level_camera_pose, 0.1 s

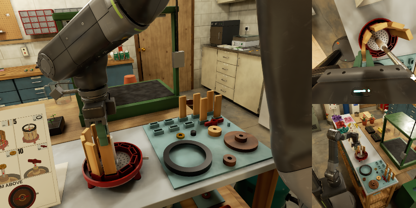R -163 285 428, 0 100 0, -17 0 99, 11. Base. Camera 471, -3 41 91, 100 7 0
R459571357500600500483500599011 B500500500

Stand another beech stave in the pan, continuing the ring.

R459573357500600500483500599000
